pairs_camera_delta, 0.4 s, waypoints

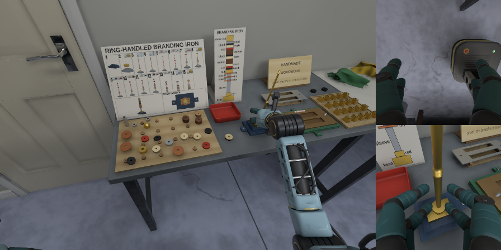R 292 -40 682, 11 -20 97, 99 10 -9, 26, tips 19 -21 131, 19 21 131, -19 18 132, -19 -17 133. L -403 337 390, 0 71 71, 98 -15 15, 112, tips 19 66 131, 19 -66 131, -19 -66 131, -19 66 131. Base. Head -12 45. Camera 1302, 0 -71 -71

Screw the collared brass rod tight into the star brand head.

R: position x=+1 y=-1 z=-3 rotation rx=+0.5 ry=+34.2 rz=+33.6 grip=+1 index index_x=+0 index_y=+0 index_z=+0 middle middle_x=+0 middle_y=-10 middle_z=-3 ring ring_x=+0 ring_y=+9 ring_z=-3 | L: position x=+0 y=+0 z=+0 rotation rx=+0.1 ry=+0.0 rz=+0.0 | base forward=+0 left=+0 turn_left=+0.0
